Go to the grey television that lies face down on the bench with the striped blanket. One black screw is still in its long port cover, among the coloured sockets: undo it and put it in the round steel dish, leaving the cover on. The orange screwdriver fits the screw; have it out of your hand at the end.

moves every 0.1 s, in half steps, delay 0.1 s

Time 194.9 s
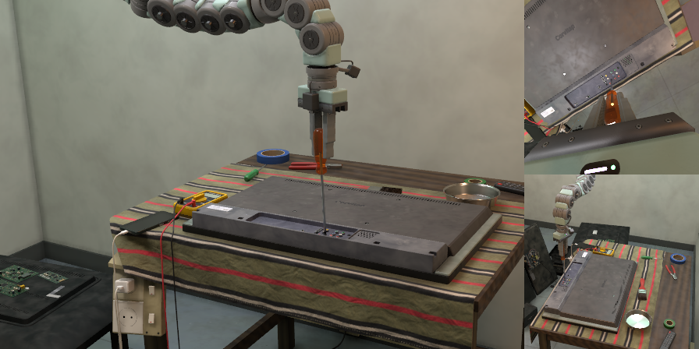C517 R529614652499600500545500411025e486534686

R500500506500614500500e499504510
R500500506500614498500e498502506
R502502504500614500500e498500502
R504500504500614500500e500500504
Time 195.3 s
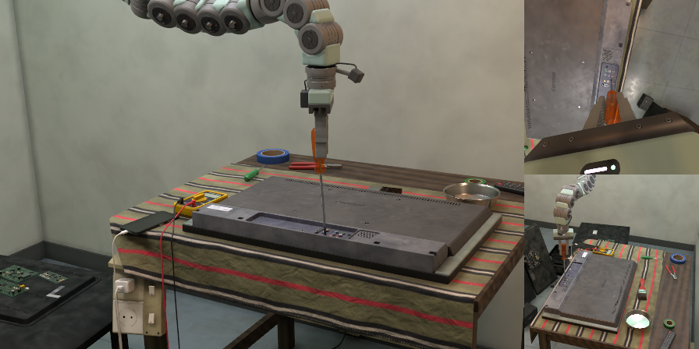C517 R528614653499600500464500407025e486535687

R504500504500614500500e500502506
R504502504500614498500e500504504
R506500502500614500500e500498500
R506500502500616500500e502500502
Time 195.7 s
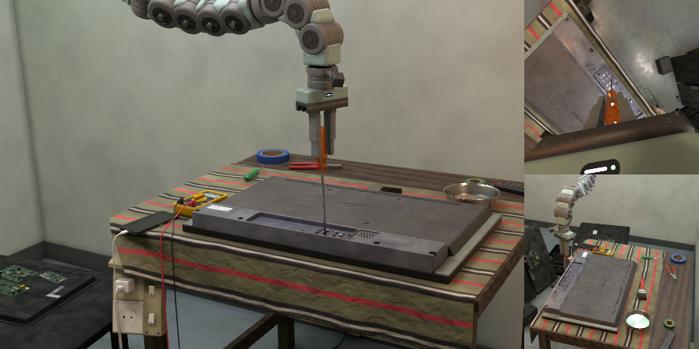C517 R529614654500600501407500464025e487535687

R506500500500616500500e502502502
R506502500498614500500e502500502
R506500498498614500500e504500500
R504500496500614498500e500500494
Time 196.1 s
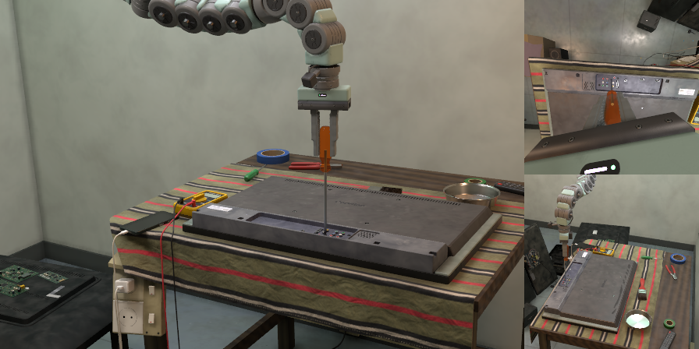C517 R530614654500600500411500545025e487535688

R504500494500614498500e500500494
R502500494500614500500e500498494
R502500494500616500500e502502496
R500500494500616500500e502504498
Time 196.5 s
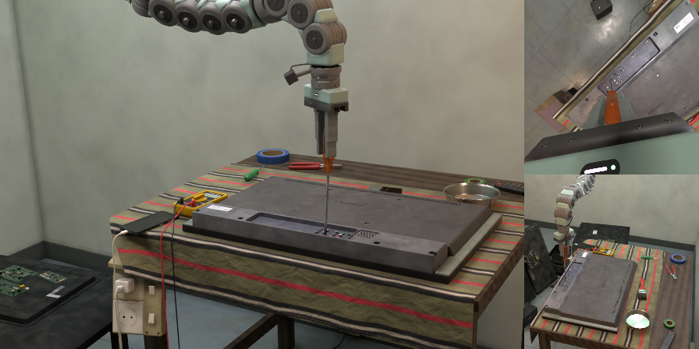C517 R531614653500600500474500597025e488535686

R500502496498606500500
R500504498
R500508500500500500500
R500508500500442500500e489484483
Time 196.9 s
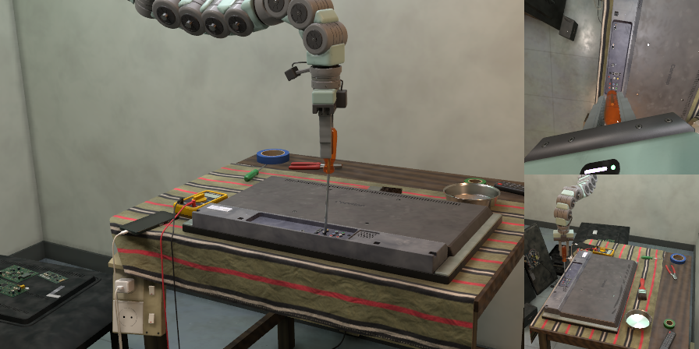C517 R531614653500600500512500599025e489536687

R500506504500400500500
R498506506500380498500
R496508504500376498500e483486485
R494506504500374498500e490502499
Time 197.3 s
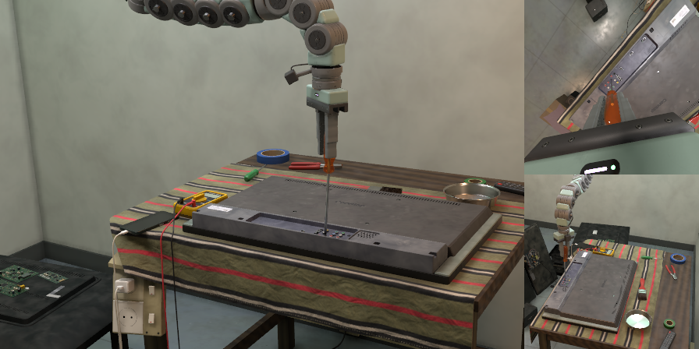C517 R531614654500600501434500575025e485530682

R496506506500374498500e497512514
R494508504500374498500e497514514
R494508504498374500500e499510512
R494506502498374498500e494502500
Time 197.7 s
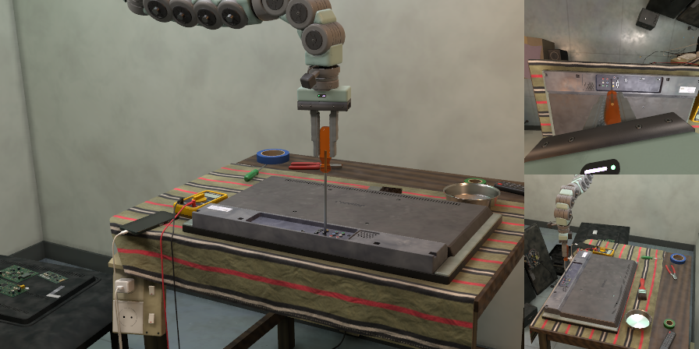C517 R530614654500600501400500507025e485532684

R494506500500374498500e496506502
R494506496500374498500e496508502
R496508498498374498500e498508504
R496506496500374498500e496502496
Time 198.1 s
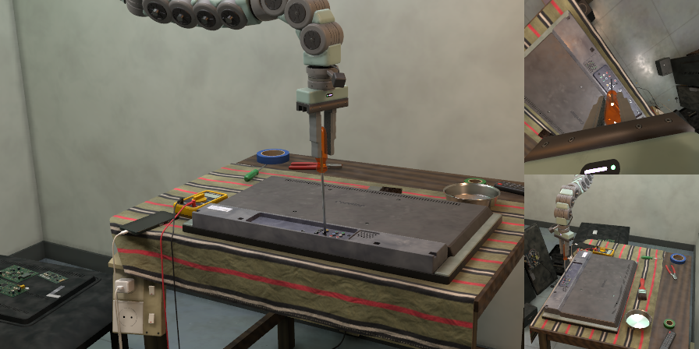C517 R529614654499600500432500426025e485532685

R496506494500374498500e493498489
R498508494500374498500e493498489
R498506494500374498500e496502494
R500506496500374498500e500504496
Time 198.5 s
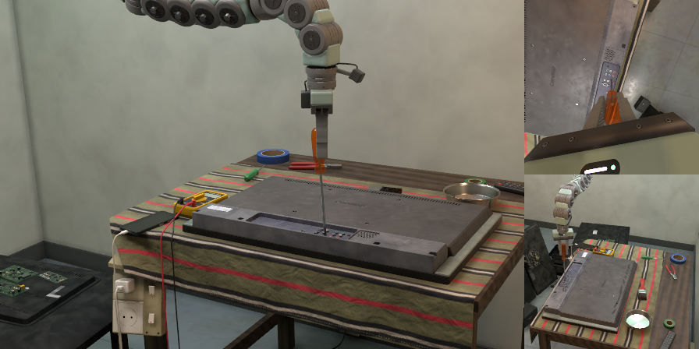C517 R528614652499600501515501401025e484531682

R502508496498374498500e498502498
R504508496500374498500e498500494
R504506498500374498500e502502494
R506506500500374498500e500500498
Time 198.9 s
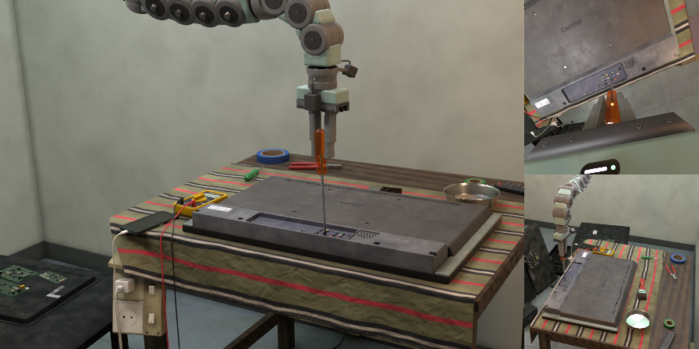C517 R529614651499600501586501450025e484530681

R506508502498372498500e498498498
R506506502500372498500e500500496
R506506502500374498500e495488488
R506506502500374500500e495476480
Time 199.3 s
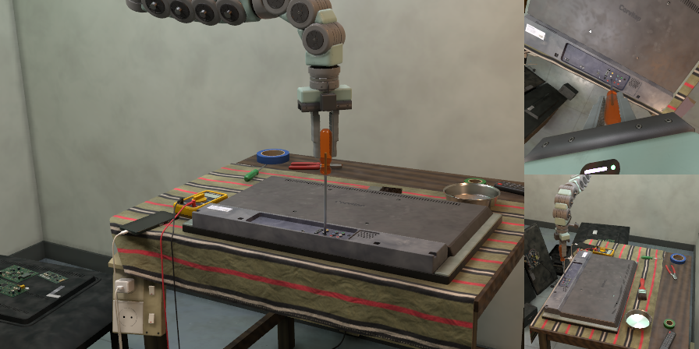C517 R531614652500600499589501546025e485528680

R504506502500382498500
R502506502500424498500
R498506502500468498500
R500506502500492500500
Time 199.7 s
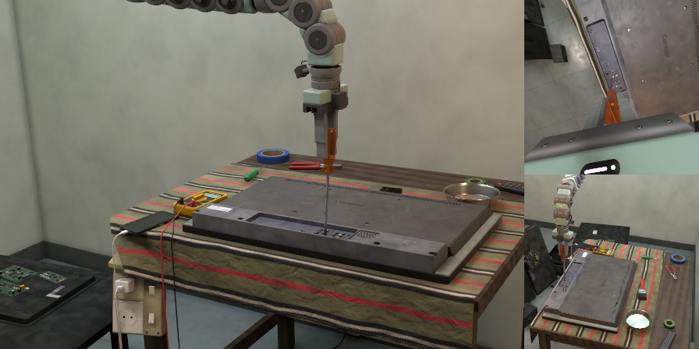C517 R531614652500600500560500580025e484523676

hold
hold
R498504500
R498502500500506500500e499514510
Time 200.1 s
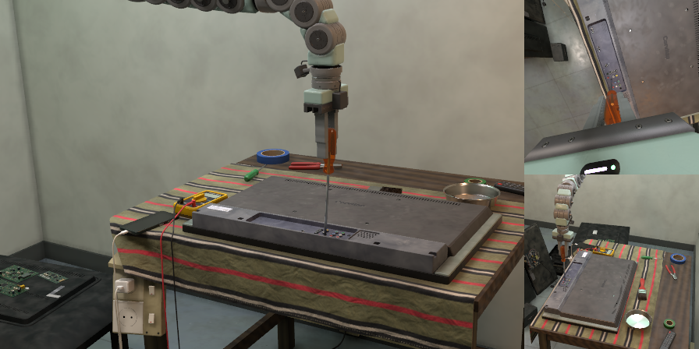C517 R531614652500600500560500580025e484523676

R498502498500544500500e504536526
R498502498500586500500
R496502498498608500500
R494504500498614500500e513538535
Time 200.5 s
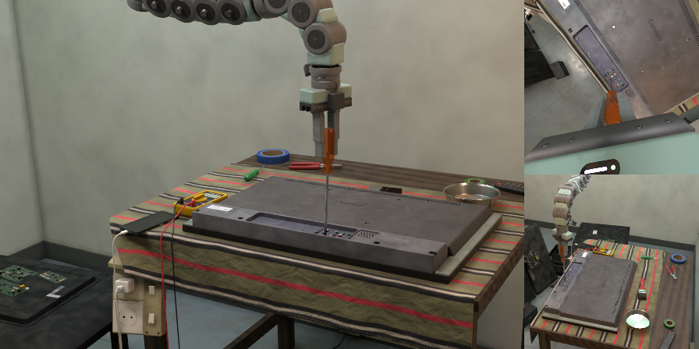C517 R530614651500600500592500539025e486532683

R494504500500616500500e503520518
R494502500500616500500e499508508
R494502502500616500500e496502504
R496502504500614500500e496502506
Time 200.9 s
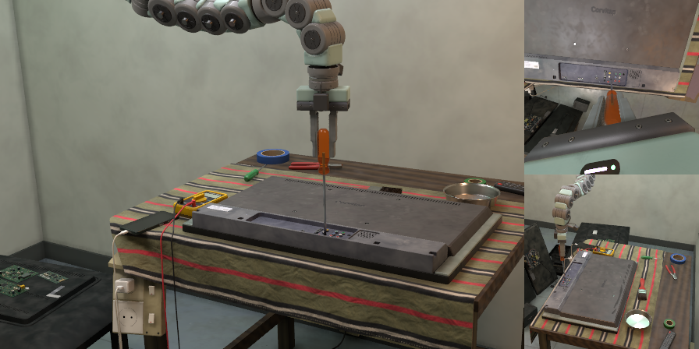C517 R529614651500600500590500457025e487534686

R496502504500614500500e498502504
R498502506500616500500e495502508
R498502506500616498500e496502504
R500502506500616498500e496502506
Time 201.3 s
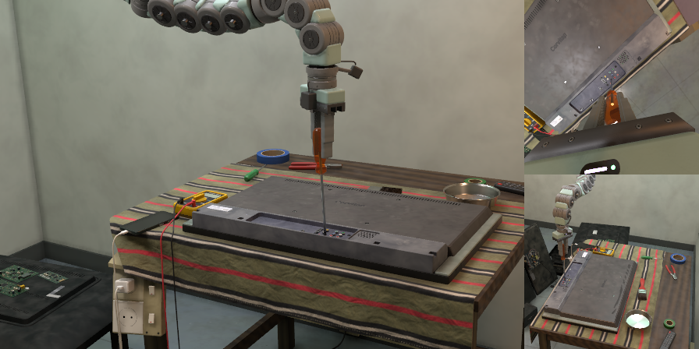C517 R528614652499600500528500404025e486535686

R502502506500614500500e500502506
R504502506500614500500e502504506
R504502504498616498500e498502506
R504502504498616498500e498502506
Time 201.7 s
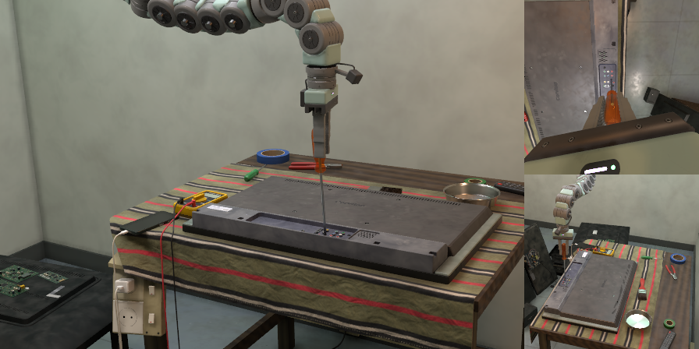C517 R528614654499600501447500415025e486534687

R506502502498616498500e502504506
R506502502498616498500e503506508
R506502500498614500500e504504506
R506502498498614500500e506504502
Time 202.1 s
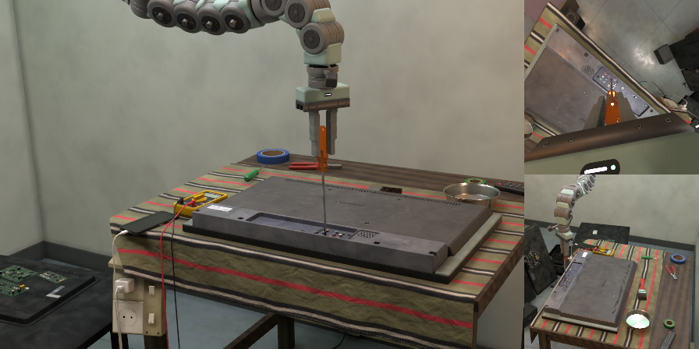C517 R530614654500600501400500493025e487535687

R506502496498616500500e504502500
R506502498498616500500e504502502
R504502496498616500500e502500498
R502502494498616498500e498500496
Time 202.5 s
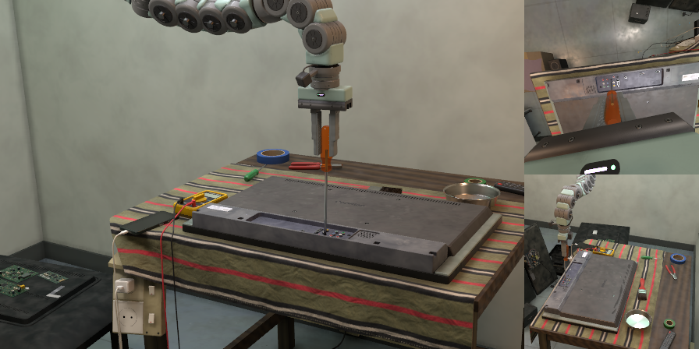C517 R531614654500600500428500570025e488534687

R503502492498616498500e498500496
R501502492500616500500e504506496
R501502492500616500500e502506500
R500502494498606500500e506510506
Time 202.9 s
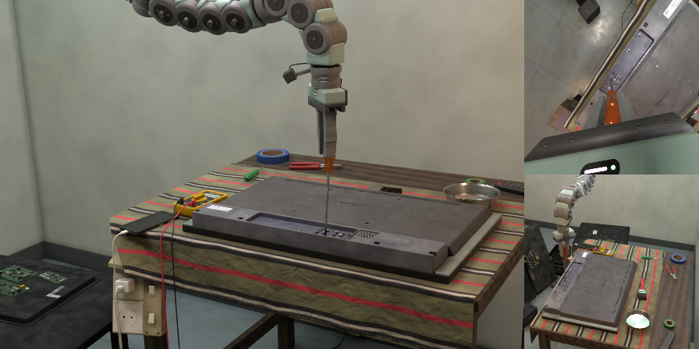C517 R531614653500600501494499600025e488535686

R500506498
R500510500498502500500
R498510502500442500500
R498508504500400500500
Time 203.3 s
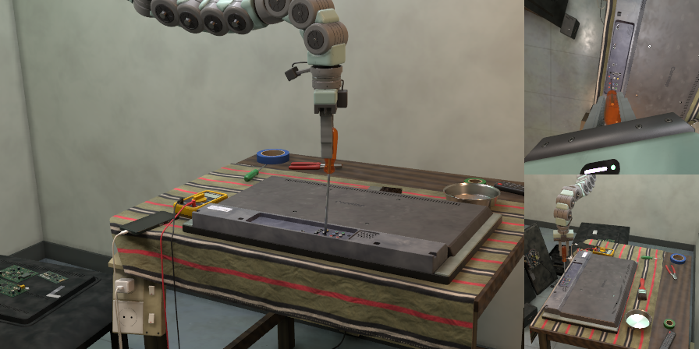C517 R531614653500600500502500600025e488534686

R496508506500380498500
R494508504500376498500e485488485
R494508504500374498500e492504501
R496508506498374500500e499506508
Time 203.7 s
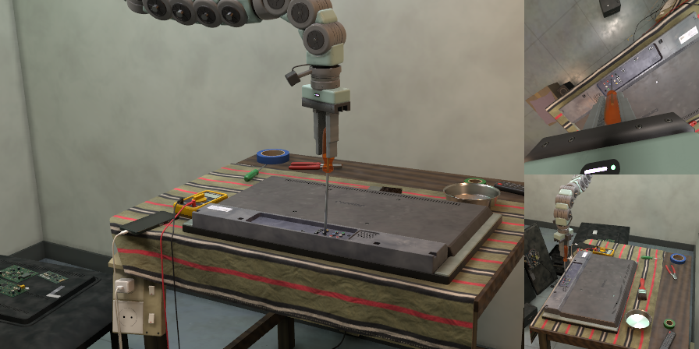C517 R531614654500600501418500558025e485531683

R494508504498374500500e495504508
R492508501498374498500e494506504
R492508499498374498500e494506506
R494508498498374498500e497512510
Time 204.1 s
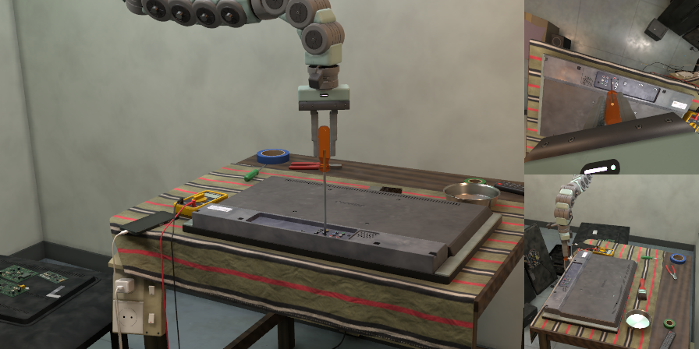C517 R530614654500600501401500484025e484531683

R494508498498374498500e498510506
R496508496498374498500e498508504
R496508494498374498500e496504496
R496508494500374498500e494502494
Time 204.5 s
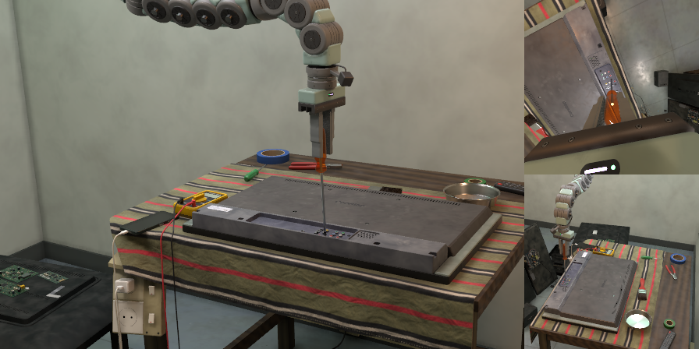C517 R529614654499600501451500413025e484531684

R498508494500374498500e496502496
R500510494498374498500e496502498
R502508496498374498500e498502498
R502508496500374498500e498502496
